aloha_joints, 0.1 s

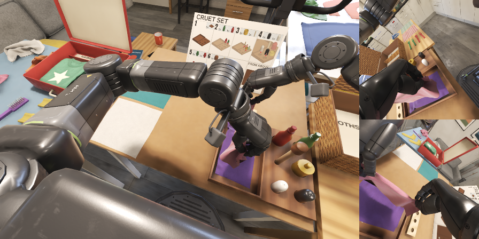R joints 83 39 -79 93 106 -66 -39, 475 -79 203, 0 1 -100, 3 100 1, 0, tips 15 44 122, 20 57 125, 4 54 125, -12 50 121, -28 53 109. L joints 75 21 -75 121 77 -69 5, 293 -74 202, 0 0 -100, 2 100 0, 0, tips 16 -45 122, 21 -58 125, 4 -54 124, -13 -51 122, -28 -53 110. Torso joints 289. Base. Head 20 54. Camera 82 24 607, 51 20 -84, 34 -94 -2
[1.318, 0.366, -1.311, 2.108, 1.349, -1.198, 0.094, 0.00, 0.016, -0.045, 0.122, 0.021, -0.058, 0.125, 0.004, -0.054, 0.124, -0.013, -0.051, 0.122, -0.028, -0.053, 0.110, 1.453, 0.676, -1.371, 1.617, 1.847, -1.148, -0.685, 0.00, 0.015, 0.044, 0.122, 0.020, 0.057, 0.125, 0.004, 0.054, 0.125, -0.012, 0.050, 0.121, -0.028, 0.053, 0.109, 0.289, 0.000, 0.000, 0.000, 0.351, 0.948]

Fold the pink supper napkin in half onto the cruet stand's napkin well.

[1.325, 0.259, -1.331, 2.035, 1.307, -1.196, 0.130, 0.00, 0.017, -0.056, 0.117, 0.020, -0.046, 0.121, 0.004, -0.052, 0.123, -0.013, -0.051, 0.122, -0.028, -0.053, 0.110, 1.433, 0.750, -1.345, 1.625, 1.875, -1.182, -0.752, 0.00, 0.017, 0.056, 0.117, 0.020, 0.047, 0.121, 0.004, 0.049, 0.123, -0.012, 0.051, 0.121, -0.028, 0.053, 0.109, 0.289, 0.000, 0.000, 0.000, 0.348, 0.948]
